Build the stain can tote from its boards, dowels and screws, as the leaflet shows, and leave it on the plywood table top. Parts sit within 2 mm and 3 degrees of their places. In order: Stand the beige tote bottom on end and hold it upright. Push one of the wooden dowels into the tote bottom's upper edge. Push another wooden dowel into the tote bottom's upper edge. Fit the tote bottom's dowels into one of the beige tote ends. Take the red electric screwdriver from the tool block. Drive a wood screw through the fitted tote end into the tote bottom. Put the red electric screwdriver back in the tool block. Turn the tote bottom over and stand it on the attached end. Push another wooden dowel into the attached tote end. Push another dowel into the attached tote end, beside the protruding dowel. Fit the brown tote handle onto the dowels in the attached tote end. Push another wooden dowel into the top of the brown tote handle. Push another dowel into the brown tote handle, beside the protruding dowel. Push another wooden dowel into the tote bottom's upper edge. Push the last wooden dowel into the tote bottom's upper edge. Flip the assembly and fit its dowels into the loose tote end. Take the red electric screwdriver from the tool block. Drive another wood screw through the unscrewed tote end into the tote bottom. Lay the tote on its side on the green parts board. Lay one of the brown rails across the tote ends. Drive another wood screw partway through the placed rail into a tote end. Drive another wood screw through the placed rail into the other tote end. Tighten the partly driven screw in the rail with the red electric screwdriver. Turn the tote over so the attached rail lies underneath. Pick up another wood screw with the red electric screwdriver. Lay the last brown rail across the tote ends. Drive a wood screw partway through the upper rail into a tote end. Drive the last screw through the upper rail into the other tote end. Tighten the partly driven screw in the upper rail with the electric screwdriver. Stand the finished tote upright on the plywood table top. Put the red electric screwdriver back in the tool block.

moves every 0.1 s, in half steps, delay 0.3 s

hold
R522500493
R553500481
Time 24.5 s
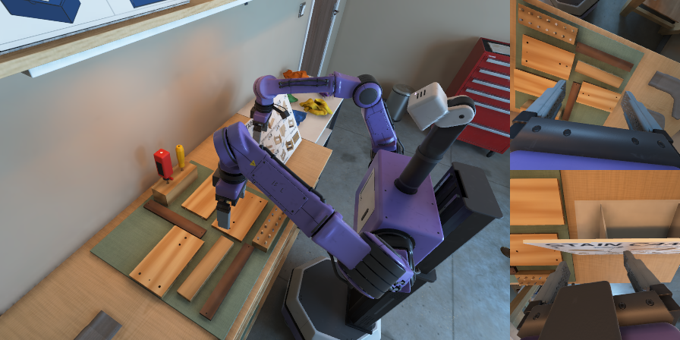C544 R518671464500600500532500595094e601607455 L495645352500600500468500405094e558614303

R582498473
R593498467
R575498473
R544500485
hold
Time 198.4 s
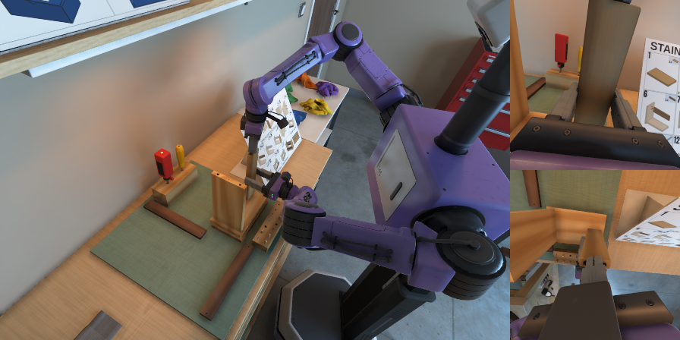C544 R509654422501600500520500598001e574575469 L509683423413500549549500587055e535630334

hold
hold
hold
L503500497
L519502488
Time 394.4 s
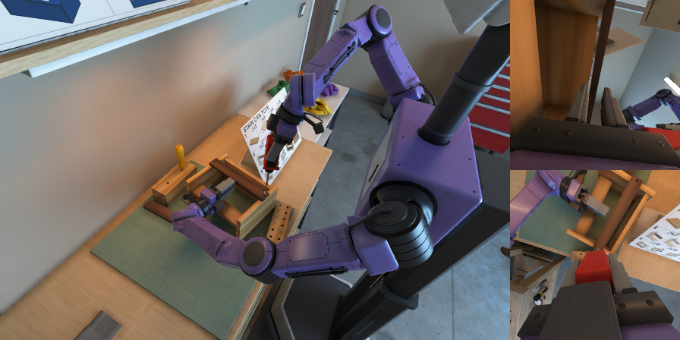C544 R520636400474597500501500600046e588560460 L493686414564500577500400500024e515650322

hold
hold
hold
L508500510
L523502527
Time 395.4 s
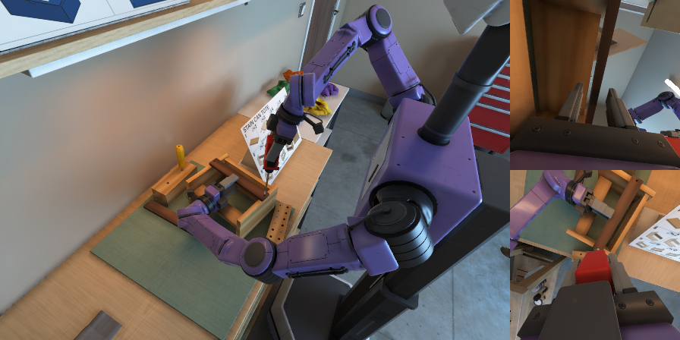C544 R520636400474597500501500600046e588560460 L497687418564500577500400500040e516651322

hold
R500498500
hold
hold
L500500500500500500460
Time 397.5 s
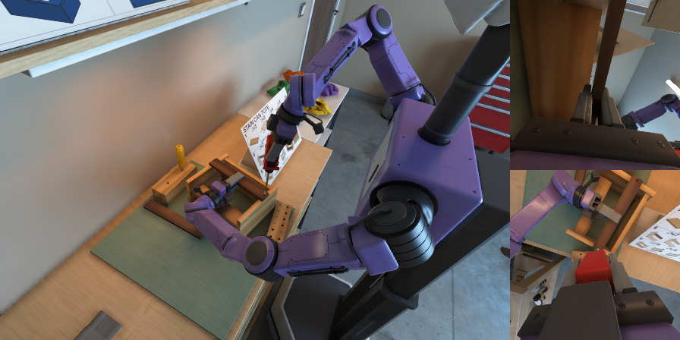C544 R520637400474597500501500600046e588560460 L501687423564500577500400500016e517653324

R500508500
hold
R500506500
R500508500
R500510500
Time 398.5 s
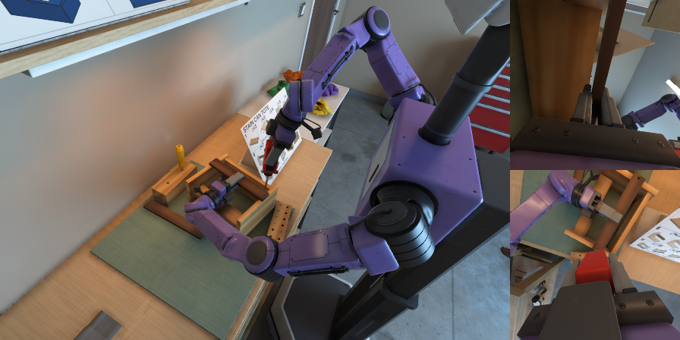C544 R520640400474596500501500600046e587561460 L501687423564500577500400500016e517653324

hold
R500516502
R500516502
hold
hold
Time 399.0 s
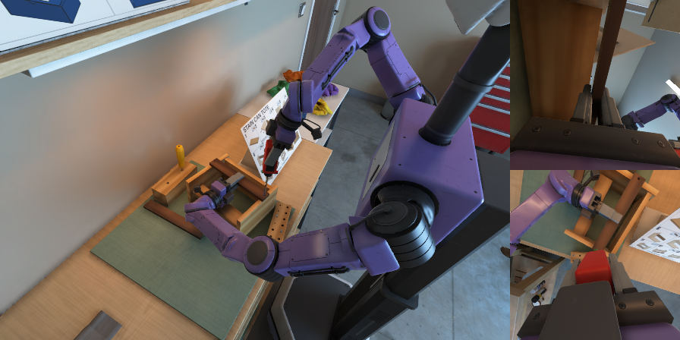C544 R520641400474596500501500600046e587561459 L501687423564500577500400500016e517653324

hold
hold
hold
hold
hold
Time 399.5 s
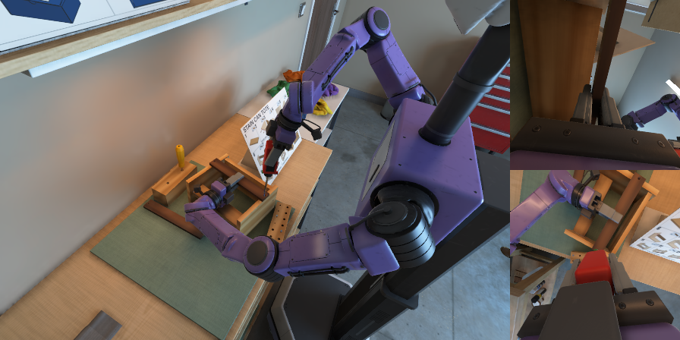C544 R520641400474596500501500600046e587561459 L501687423564500577500400500016e517653324

hold
hold
hold
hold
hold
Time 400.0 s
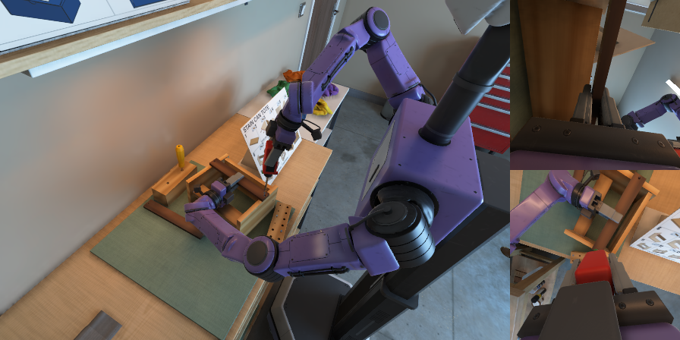C544 R520641400474596500500500600046e587561459 L501687423564500577500400500016e517653324

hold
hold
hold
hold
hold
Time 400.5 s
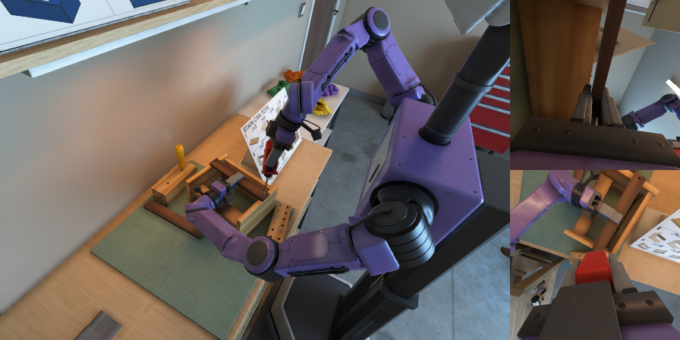C544 R520642400474596500500500600046e587561459 L501687423564500577500400500016e517653324

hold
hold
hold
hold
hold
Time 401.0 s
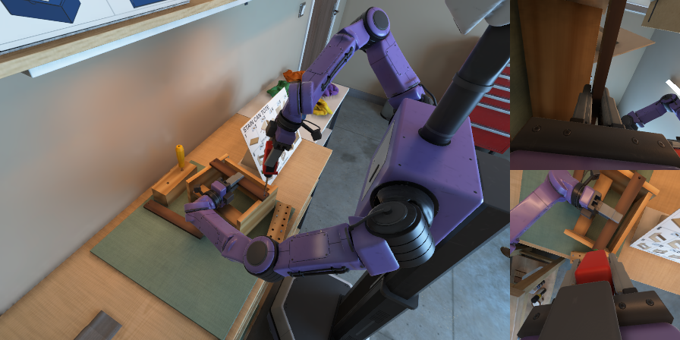C544 R520642400474596500501500600046e587561459 L501687423564500577500400500016e517653324

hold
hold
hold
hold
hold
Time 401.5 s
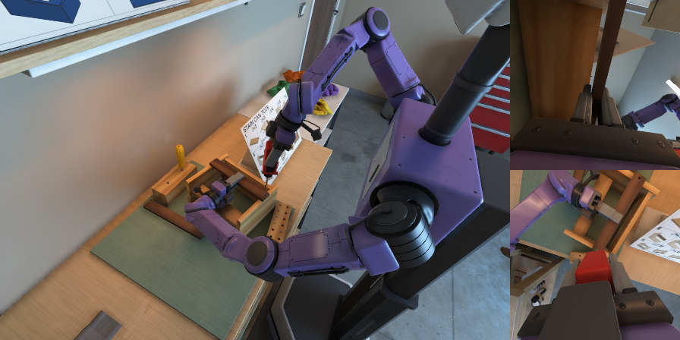C544 R520642400474596500500500600046e587561459 L501687423564500577500400500016e517653324

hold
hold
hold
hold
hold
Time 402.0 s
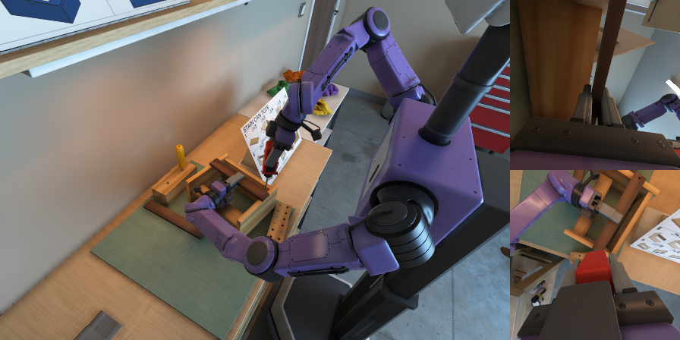C544 R520642400474596500500500600046e587561459 L501687423564500577500400500016e517653324

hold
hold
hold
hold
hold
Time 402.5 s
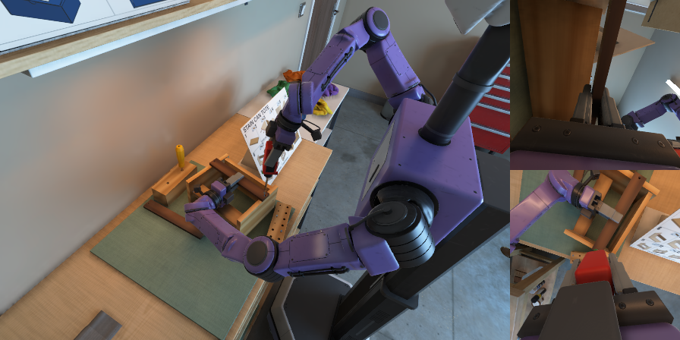C544 R520642400474596500500500600046e587561459 L501687423564500577500400500016e517653324

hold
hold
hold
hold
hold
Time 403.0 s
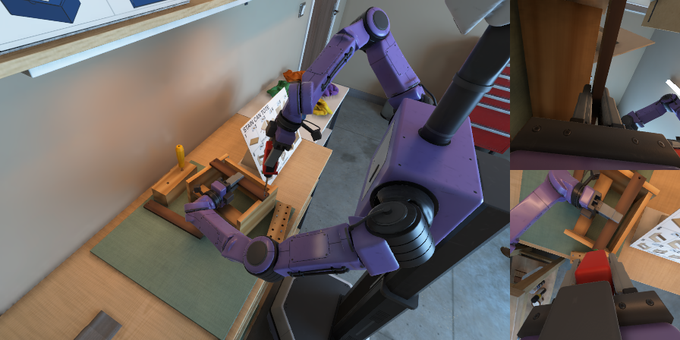C544 R520642400474596500500500600046e587561459 L501687423564500577500400500016e517653324

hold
R498510502
hold
R498512502 L498502502
hold
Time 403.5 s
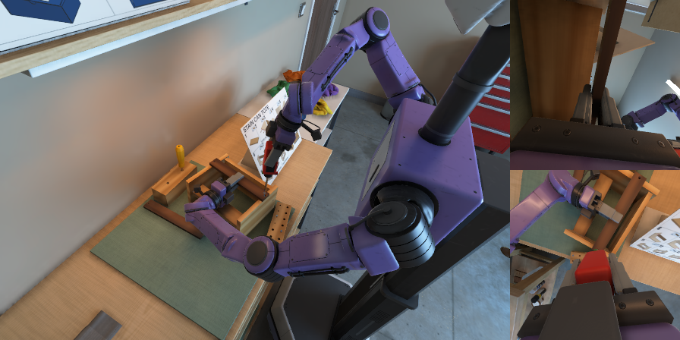C544 R520642400474596500500500600046e587561459 L501687423564500577500400500016e517653324

R500514502
hold
hold
hold
R498514502
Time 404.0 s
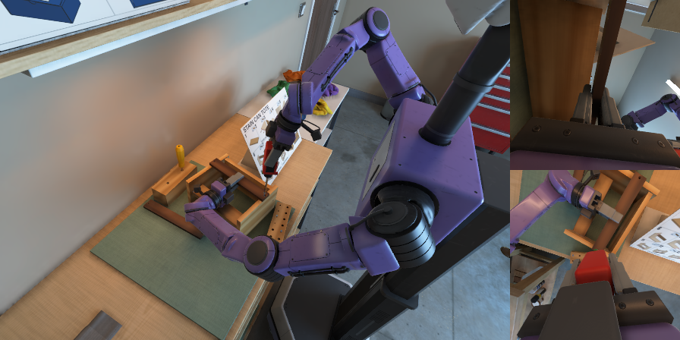C544 R520642400474596500500500600046e587561459 L501687423564500577500400500016e517653324

hold
hold
hold
R498516502
R498520502
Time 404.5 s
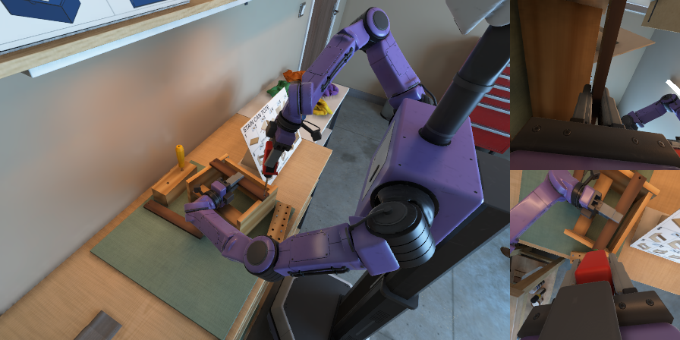C544 R520642400474596500500500600046e587561459 L501687423564500577500400500016e517653324

R498524502
R498526502 L496504501
R498528502
hold
hold
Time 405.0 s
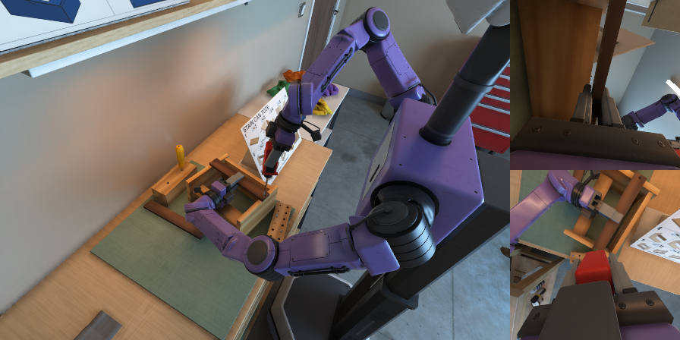C544 R520642400474596500500500600046e586561459 L501687423564500577500400500016e517653324

R497528503
hold
R497528503
hold
R495528503
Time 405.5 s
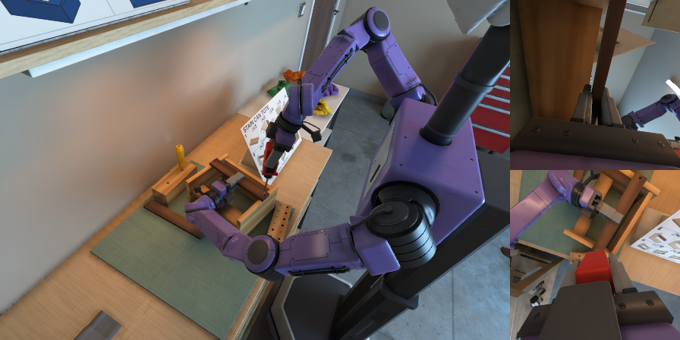C544 R520643400473596500500500600046e586561459 L501687423564500577500400500016e517653324

hold
hold
R498520502 L496502501
R498512502e495506503 L498502502
R498506502 L498502500
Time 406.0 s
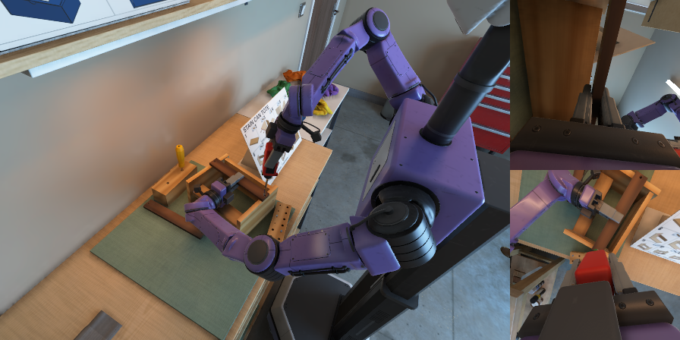C544 R520643400473596500500500600046e586562459 L501687423564500577500400500016e517653324

R498502502
hold
hold
hold
R509484496500500500500
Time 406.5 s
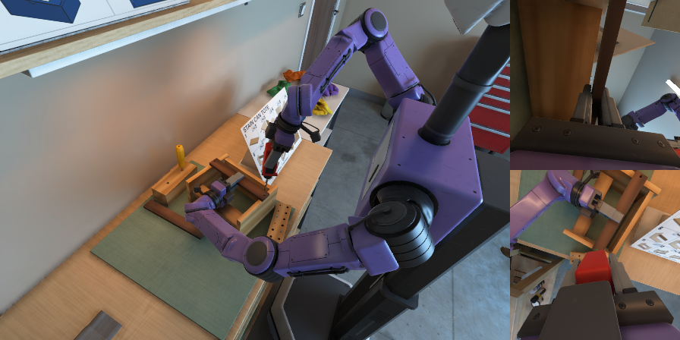C544 R520643400474597500500500600046e586562460 L501687423564500577500400500016e517653324

R520476492500496500500 L500502500
R543504481500488498500
R562550477498480498500e499510512
R571592483500474500500e488526518
R567606492500472500500e483536523
R547604500500478500500e475538513
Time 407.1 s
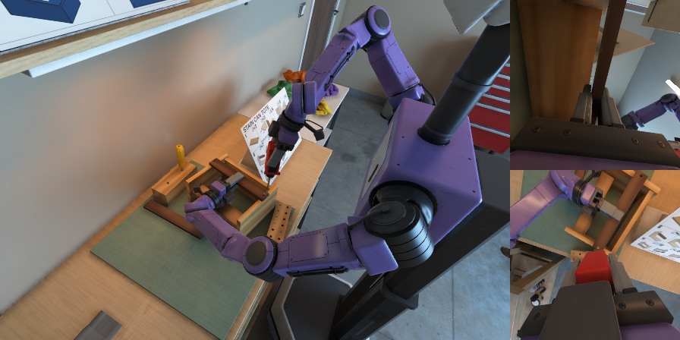C544 R523641399474597500498500600046e588560460 L501687423564500577500400500016e517653324

R526592502
R510560502
R504528501500498498500
hold
hold
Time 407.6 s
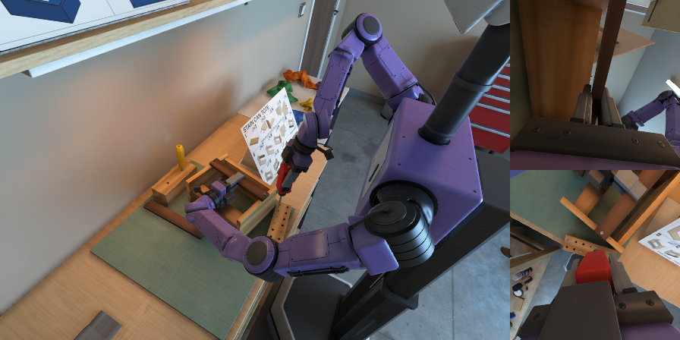C544 R535663397474596495482500598046e584567463 L501687423564500577500400500016e517653323

R500498500
hold
hold
R498500500
hold
hold
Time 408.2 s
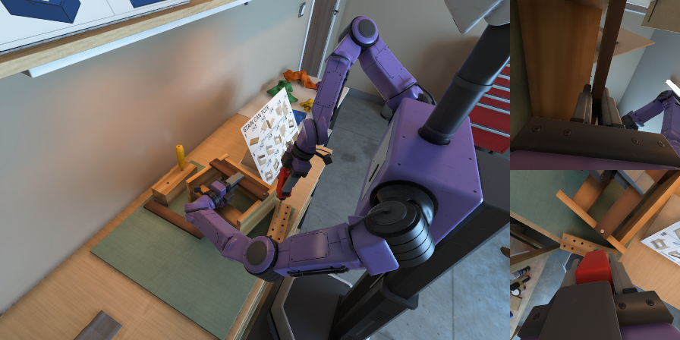C544 R535666397475597495481500598046e582568462 L501687423564500577500400500016e517653324

hold
R502508502
R501518504
R501524504
R500520502
R500514500
R500510500
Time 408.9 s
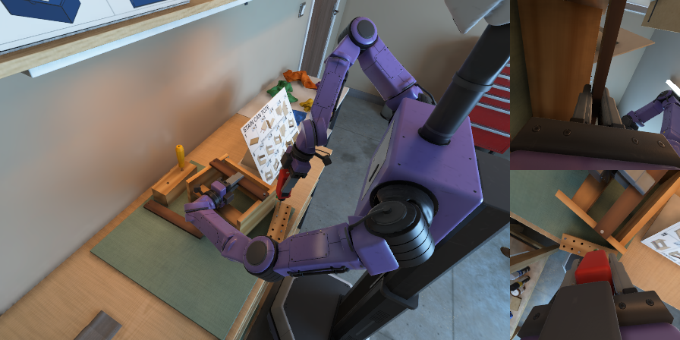C544 R535668397475597495481500598046e582569462 L501687423564500577500400500016e517653324

R502508500
hold
R502502500
R500494500
R500482500
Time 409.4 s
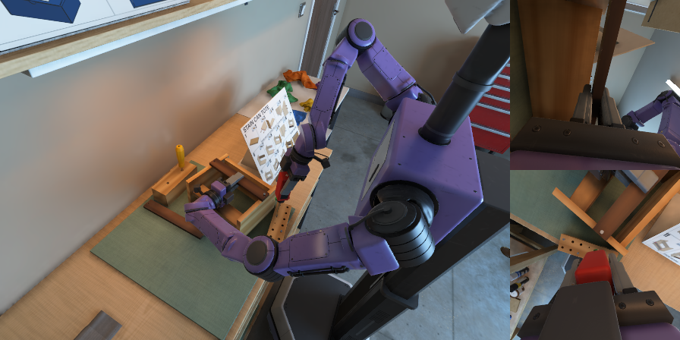C544 R535670397474597495481500598046e580570461 L501687423564500577500400500016e517652324

R500474500e510496508
R500470500e514494511
R500468500e514492509
R498466502
R500464500
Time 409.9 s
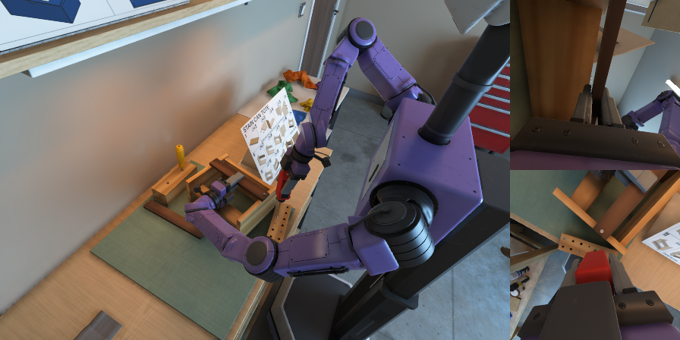C544 R535669397475597495481500598046e581569462 L501687423564500577500400500016e517653324

R500466500
R500468500
R500478500
hold
hold
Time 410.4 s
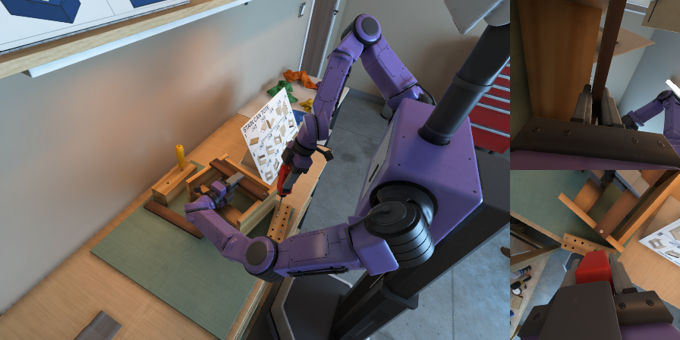C544 R535662397475597495481500598046e585567463 L501687423564500577500400500016e517653323

hold
R495474485500506500500
R493448468500512500500
R490414463500516500500e513462470
R489396475502514500500e525464481
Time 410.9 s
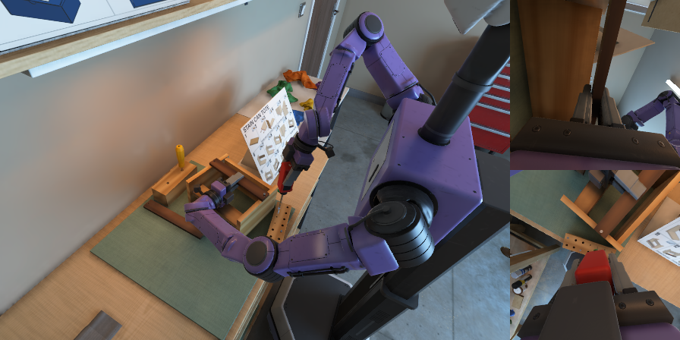C544 R535659397475597495481500598046e586565463 L501687423564500577500400500016e517653323

R477392511502514500500e536474506
R466400546500512500500
R447422572500510500500
R434442586500508500500
R421462591500506500500e503522531
